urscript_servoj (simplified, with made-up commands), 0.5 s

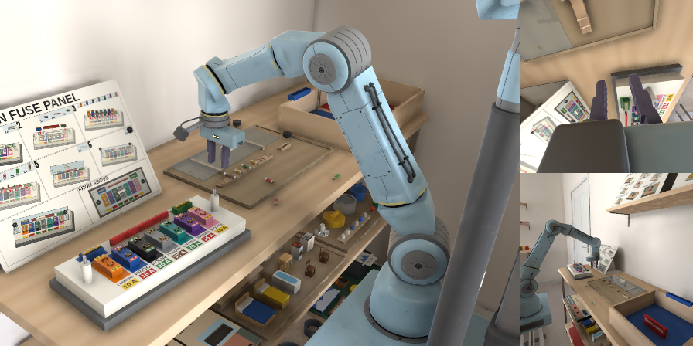R joints -20 26 -23 93 -9 74 63, 567 33 119, 0 1 -100, -100 0 0, 30. Torso joints 425. Base. Camera -158 892 677, 50 -73 -47, -81 -59 5
servoj([-0.3460, 0.4534, -0.4036, 1.6299, -0.1557, 1.2963, 1.0981])
rq_move(150)
set_torso([0.425])
set_base([0.000, 0.000, 0.0000])

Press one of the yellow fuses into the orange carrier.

servoj([-0.1131, 0.5595, -0.3977, 1.5285, -0.1247, 1.2918, 0.8390])
